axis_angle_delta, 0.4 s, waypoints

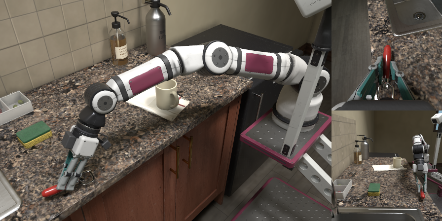R 579 815 40, -1 61 -79, 98 -17 -14, 18. Camera 14 989 669, 57 -56 -60, -71 -71 -1

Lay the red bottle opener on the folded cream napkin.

position: 2.7 -4.8 5.6; rotation: -0.25 0.08 -0.96 0.4; gripper: 1.4
